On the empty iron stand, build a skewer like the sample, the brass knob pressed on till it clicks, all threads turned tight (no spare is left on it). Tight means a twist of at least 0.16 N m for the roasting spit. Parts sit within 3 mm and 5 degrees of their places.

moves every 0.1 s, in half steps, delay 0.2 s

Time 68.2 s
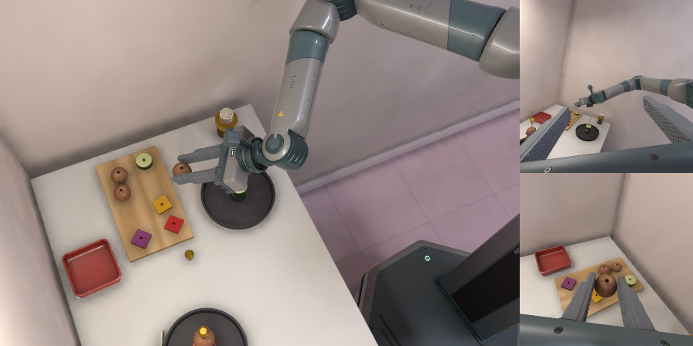C563 R476771392421560510513500599039e554702463 L601692284440507579572462558128e684759218

R620480527502494499500
R601494522
R577502517
R548504510500500500500
hold
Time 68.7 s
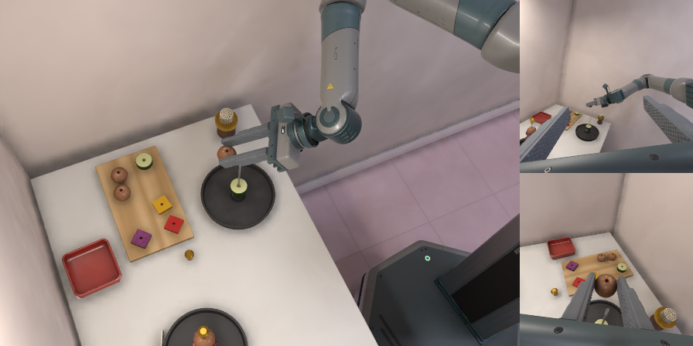C563 R499765397420560506507500600039e562699474 L601692284440507579572462558128e684759218

R510500502
hold
hold
hold
R504506498
R504516498e492502492
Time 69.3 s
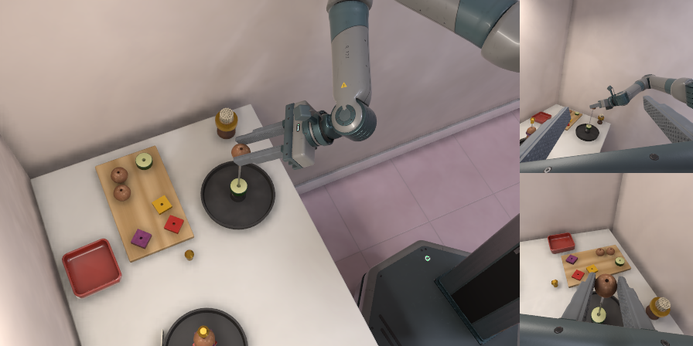C563 R503766398420560506508500600039e563699474 L601692284440507579572462558128e684759218

R504526498
R504532498
R504546498
R503562501
R503578501
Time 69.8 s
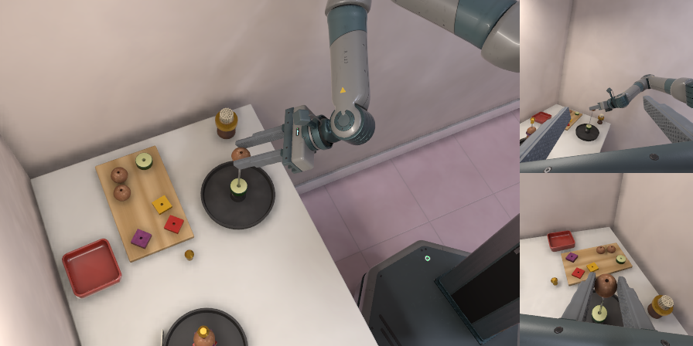C563 R503771398420560506508500600039e562701473 L601692284440507579572462558128e684759218

R504592500
R504600500
R504602500500500500497
R503594501e487544469
R504582498e488538472
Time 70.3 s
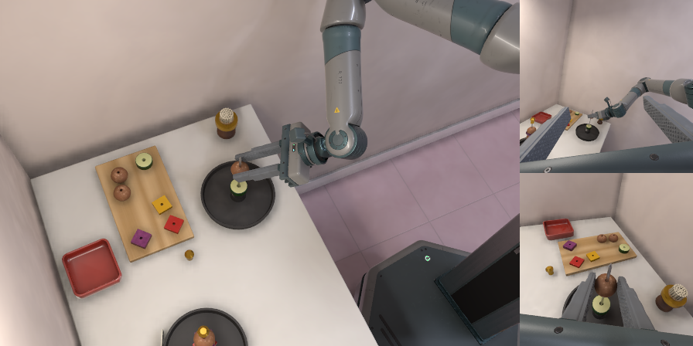C563 R503787398420560506508500600038e561707470 L601692284440507579572462558128e684759218

R503562501e490528476
R504544498
R503528501
R504514498500500500510
hold
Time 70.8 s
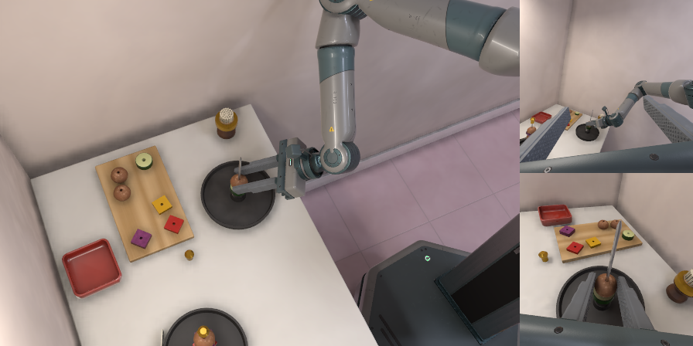C563 R503803398420560506508500600038e558715464 L601692284440507579572462558128e684759218

R503500501
hold
hold
R502498499
R502498499
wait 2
R519484498
R536470498
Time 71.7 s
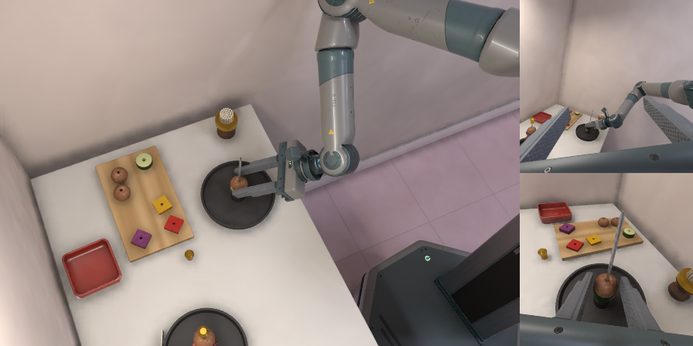C563 R503804398420560506508500600048e558716464 L601692284440507579572462558128e684759218

R554452488500502500500
R551444476500506500497
R507462460499512498500
R452488449499518498500
R409512441499522498500
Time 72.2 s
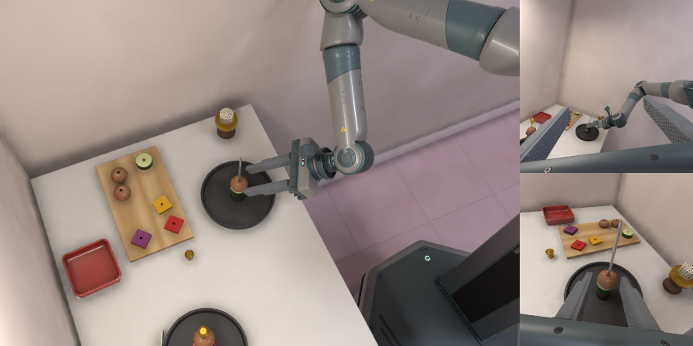C563 R510796395421560508510500599045e558715464 L601692284440507579572462558128e684759218

R391522440499522498497e448530400
R381522440499522498500e449524398
R382528438499520498500e453522396
R390524443499520498500
R403520446499518498500
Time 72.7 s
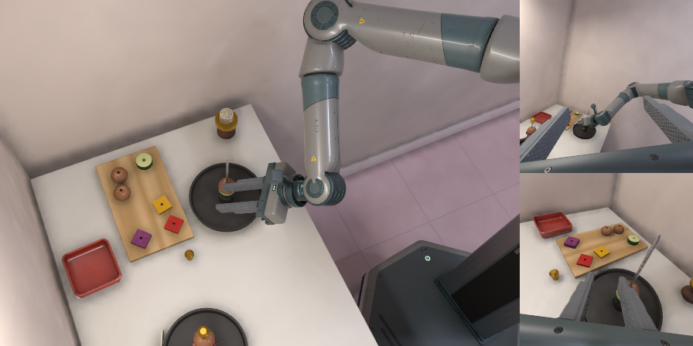C563 R489800383424562520526500597042e548721445 L601692284440508579572462558128e684759218

R423514457499516498500
R443510468
R466506482498506501500
hold
hold
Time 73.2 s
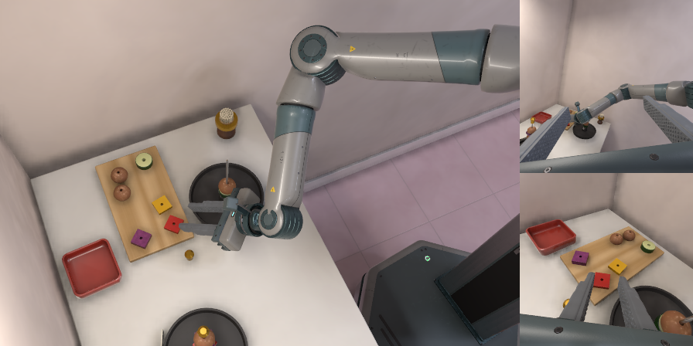C563 R474803374427563528535500593042e543724430 L601692284440507579572462558128e684759218

hold
hold
hold
R483510507
R465524515
R456540519
